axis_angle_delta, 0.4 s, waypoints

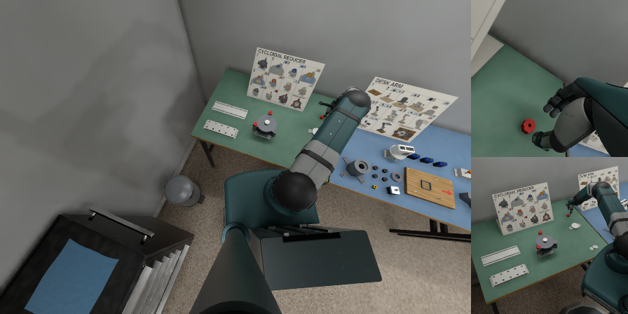R 600 -476 64, 0 0 -100, 74 -68 0, 37, tips 15 21 124, 21 73 125, 4 73 125. Base. Camera -4 169 927, 36 -2 -93, -7 -100 0

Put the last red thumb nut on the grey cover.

position: 0.6 0.7 -4.6; rotation: -0.03 -0.08 1.00 0.7; gripper: 3.8; thumb: 0.0 0.0 0.0; index: 0.0 -0.1 0.0; middle: 0.0 0.0 0.0
